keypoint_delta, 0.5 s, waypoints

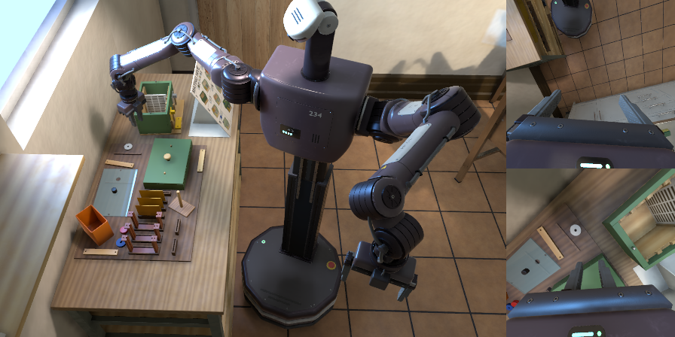R -488 1235 1269, 0 100 0, 56 0 83, 29. L 252 861 381, 0 100 0, 93 0 -37, 110. Base. Camera 2266, 0 77 63, 100 1 0

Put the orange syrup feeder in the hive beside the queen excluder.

R477504405477499508521499495 L500500499500501501500501501 B500500500
